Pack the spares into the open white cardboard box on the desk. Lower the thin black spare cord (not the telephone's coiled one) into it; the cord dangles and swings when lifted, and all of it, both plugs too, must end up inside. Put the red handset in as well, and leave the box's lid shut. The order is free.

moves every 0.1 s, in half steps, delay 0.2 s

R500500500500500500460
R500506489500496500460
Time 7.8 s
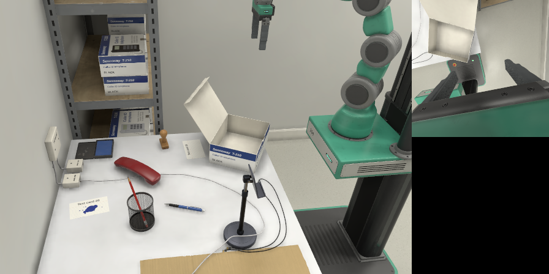C535 R551635598500600500486500599110e627576545

R504514471500492500460
R506526446500486500500
R510538423500480500460
R511546406500476500500
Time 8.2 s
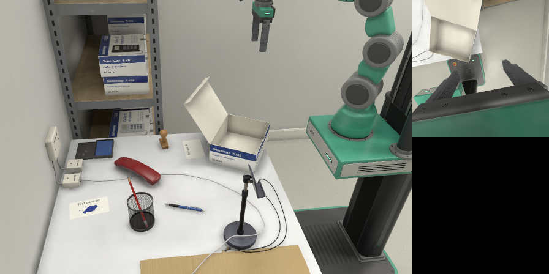C535 R551637594500600500483500598096e628576544

R511548400500472500500
R512548398500472500500
R514552395500472500500
R512552394500470500500
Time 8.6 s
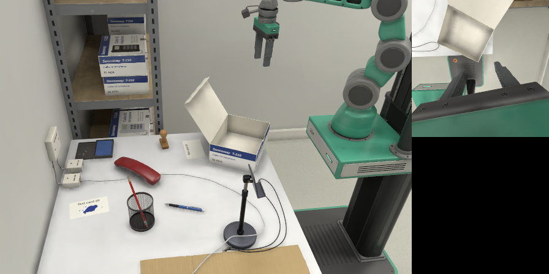C535 R553647575500600500465500594060e637577538

R512552394498470499500
R510550397498472499500
R511550396497472501500
R512550394497472501500
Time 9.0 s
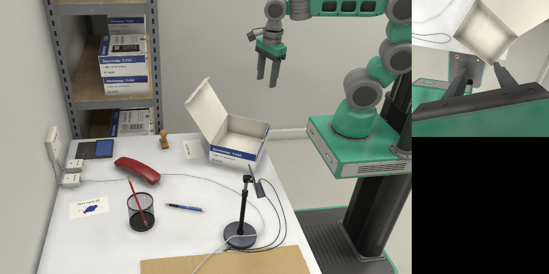C535 R555657553500600501447499585060e646578536

R511550396497472501500
R510552393496472498500
R509550395496472498500
R510552393498472499500
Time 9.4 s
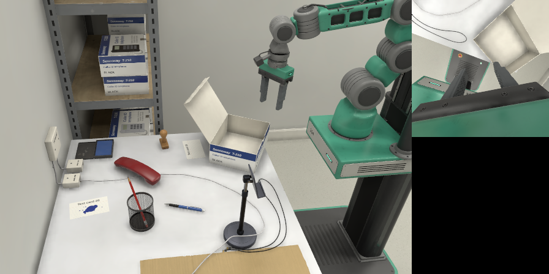C535 R558668531500600501431499572060e649579539

R512552394497470501500
R512552394497470501500
R511550396497472501500
R510550393498472499500
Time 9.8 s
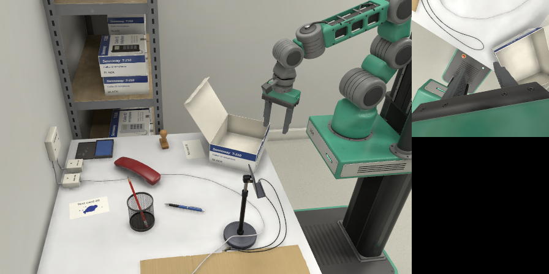C535 R560680507500600501416499554060e641579540

R511550391496472498500
R510552393496472500500
R510552393496472500500
R510550399497470501500
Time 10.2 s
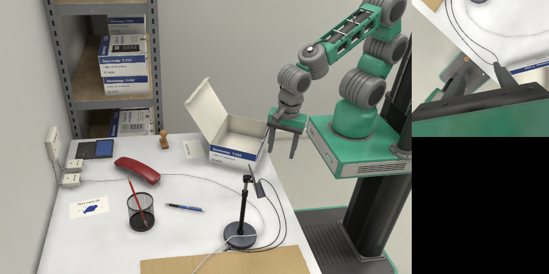C535 R562689488500600501408500538060e633580536

R508548407498468499500
R509552416498472499500
R507566424497480501500
R504576441497490501500
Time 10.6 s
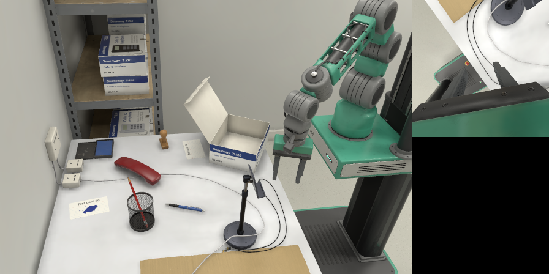C535 R565700469500600501402500518060e623583525

R503578464
R499560482
R501530494
R499506497
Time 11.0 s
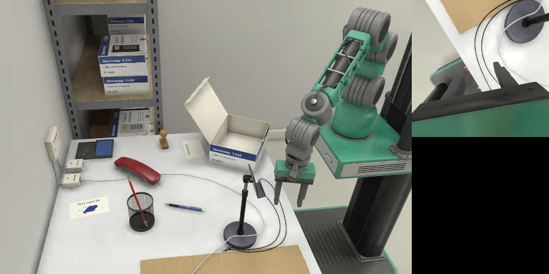C535 R566715459500600501401500511060e615589514

hold
hold
hold
R498504499500500500483
R498526499500498500500
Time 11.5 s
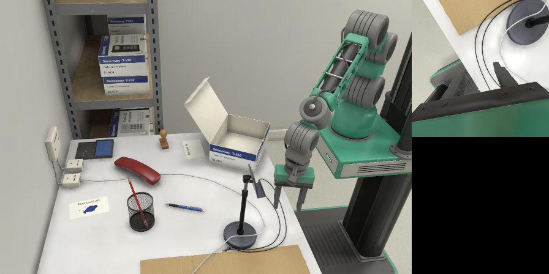C535 R566717458500600500401500511060e614590513

R498552499500496500500
R499564502500494500500
R499562502
R498548499498498499500
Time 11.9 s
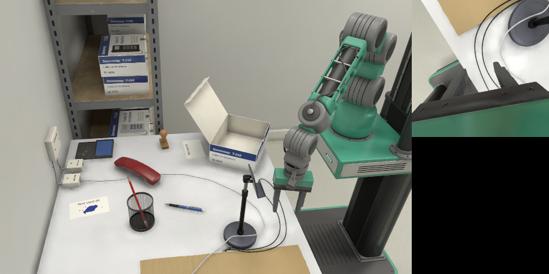C535 R565724458500600501400500509059e611594509

R498538499
R499530502
R502526501
R500516500
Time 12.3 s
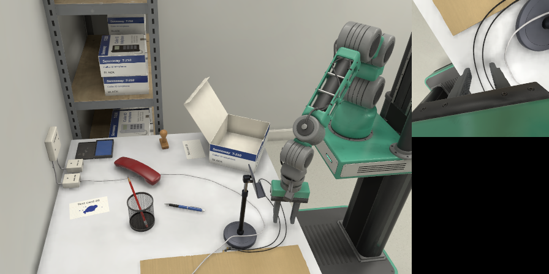C535 R565733458501600500400501508043e608598506

hold
hold
R500504500500500500460
R500504500500500500460
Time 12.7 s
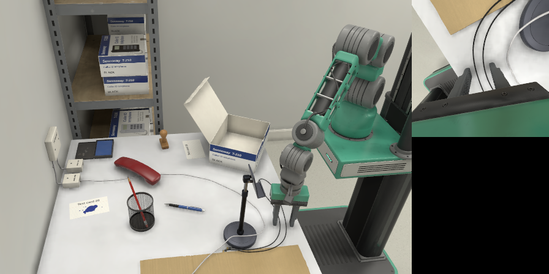C535 R565735458500600500400500508043e607599505

R500504500500500500460
hold
R500504500500498500462
hold
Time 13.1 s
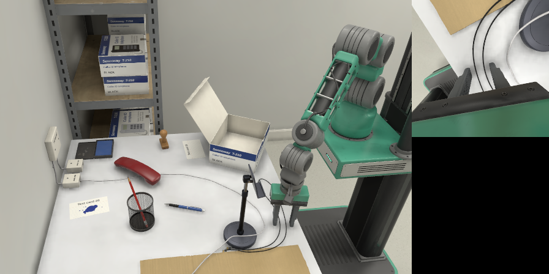C535 R565735458500600500400500508038e607599505

R500504500500500500500
hold
hold
hold
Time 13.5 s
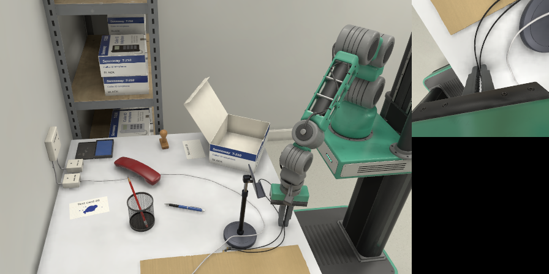C535 R565735458500600500400500507004e607599505

hold
hold
R499478502
R499448502
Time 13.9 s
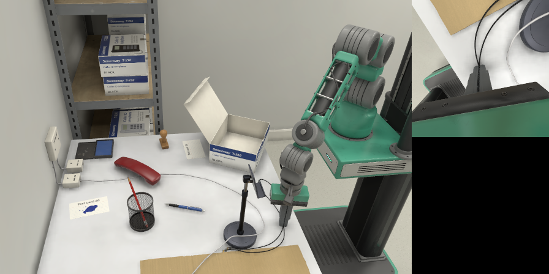C535 R565735458500600500400500507001e607599505

R498414499e532466536
R502400501
R500388500
R500384500
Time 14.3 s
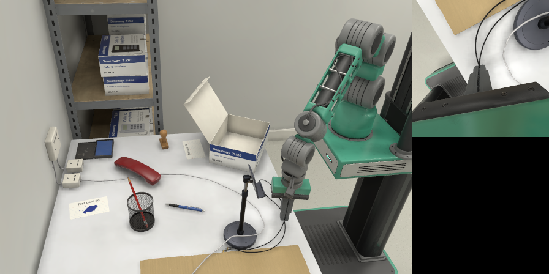C535 R565726458500600500400500507001e610595509

R500386500
R502386501
R501388507
R498388514
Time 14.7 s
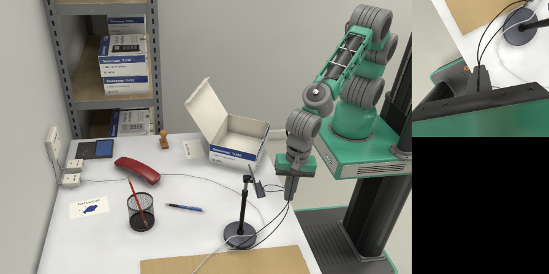C535 R565703458500600499400500507001e618587518

R495392526
R495396537
R493404551500504500500
R491408566500506500500
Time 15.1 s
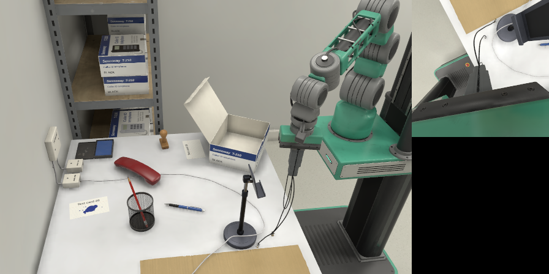C535 R565680461500600499400500507001e625582526

R489420578503508499500
R486428586503510499500
R485438592503510499500
R483442597503508499500
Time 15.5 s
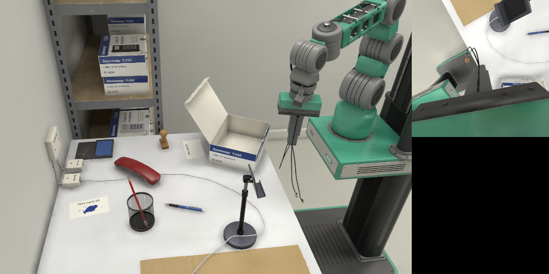C535 R563661474500600499401500511001e633578535

R480452600503508499500
R477458601502510501500
R472464603502510501500
R468468606502510501500
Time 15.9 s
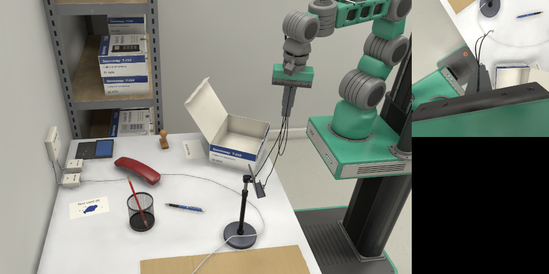C535 R560649493500600499401500517001e640578540

R465474605503510499500
R462480606503508499500
R458486604502508501500
R455490602500508500500
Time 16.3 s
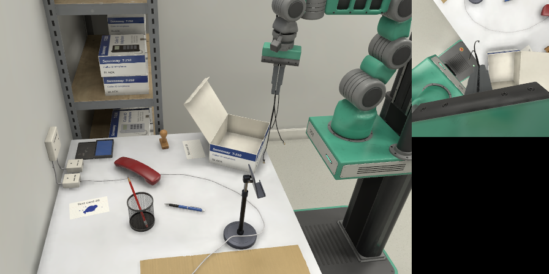C535 R554642515500600499403500524001e644577540

R457494597500508500500
R458498591500508500500
R463500580502506501500
R467500569502506501500
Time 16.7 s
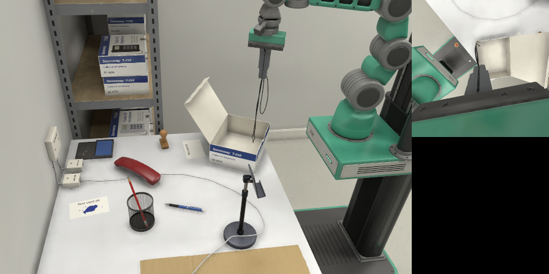C535 R546640536501600500404501529001e639577538

R472500558
R475502546501504503500
R481504533
R488502523500502500500
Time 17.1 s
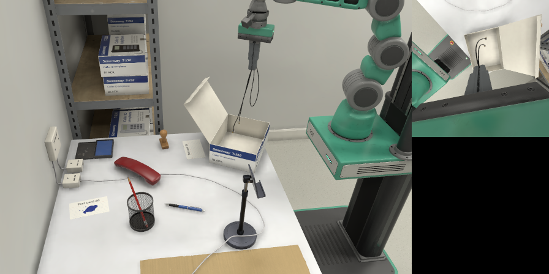C535 R540639550501600500406501533001e631577539

R494502513
hold
R500500500
hold
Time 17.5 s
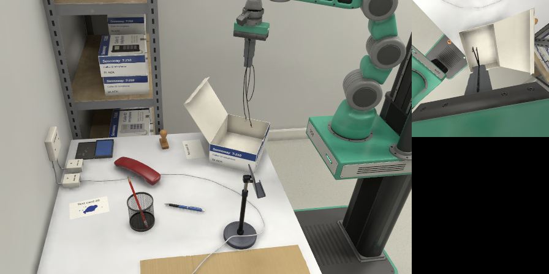C535 R537640556500600500406500534001e628577540

hold
hold
hold
hold
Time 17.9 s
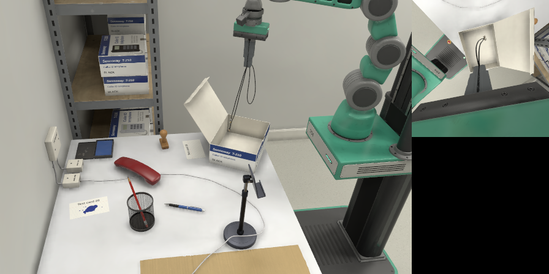C535 R537640556500600500406500534001e628577540

hold
hold
R498526499
R498556499
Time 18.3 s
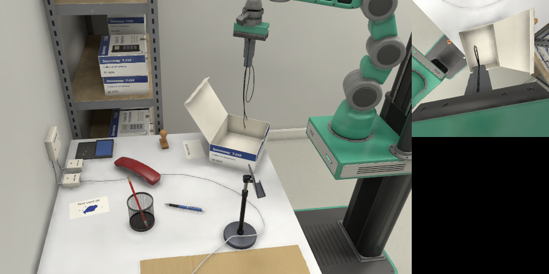C535 R537640556500600500406500534001e628577540

R497578497
R498584495
R498590490
R495590487
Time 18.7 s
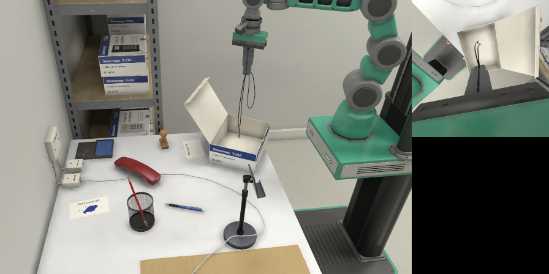C535 R536649555500600500406500534001e628578540

R496588489
R498590495
R500590500
R503590503
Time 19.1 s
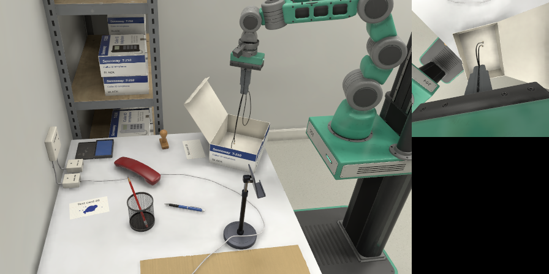C535 R536668553501600500406501534001e625579540

R501588507
R502588510
R502588510
R505590509
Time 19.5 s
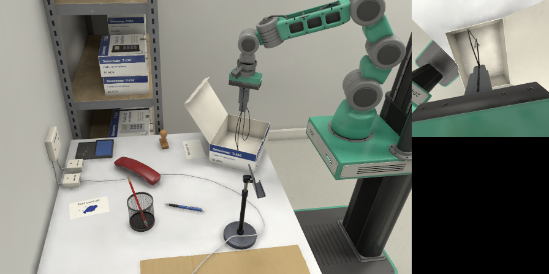C535 R536689554501600500406501534001e618582541

R503588508
R503586508
R501578507
R500570504
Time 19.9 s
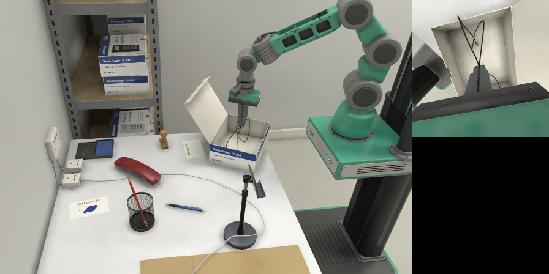C535 R537705555501600500406501534001e612585542

R502568501
R500566500
R500562500
R498552499
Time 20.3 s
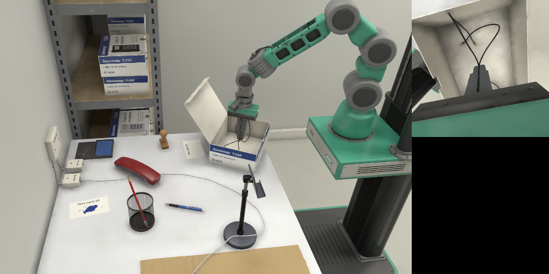C535 R537723556501600500406501534001e602592544

R500532500
R500512500
hold
hold
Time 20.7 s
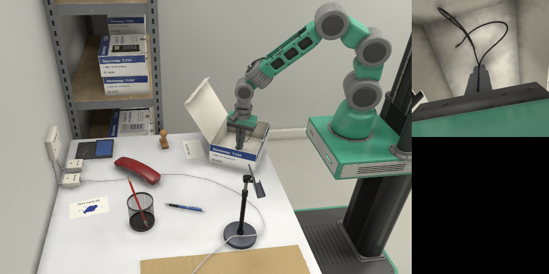C535 R537732556501600500406501534001e598595545

hold
hold
R500500500500500500528
hold
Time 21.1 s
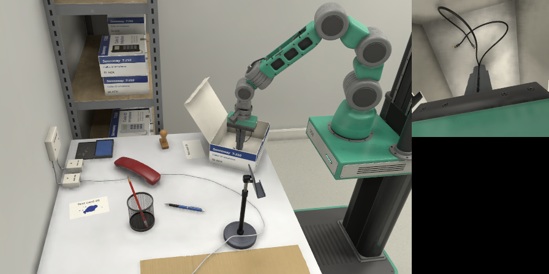C535 R537732556500600500406500534001e598595545

hold
hold
hold
hold
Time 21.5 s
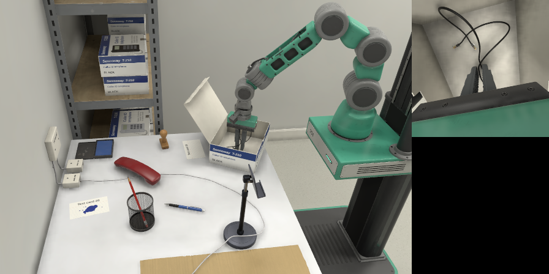C535 R537732556500600500406500534020e598595545

R500496500
R500476500
R500448500
R500418500
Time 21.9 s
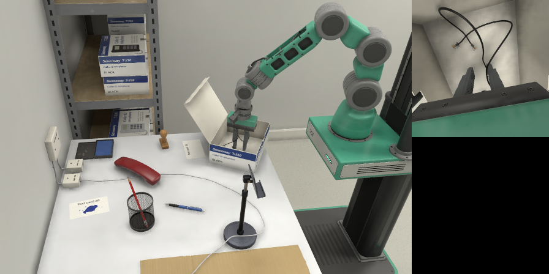C535 R537731556500600500406500534029e599595545

R501400498500500500540
R490398487502498501540
R480406471502494501540
R464434453505484502540
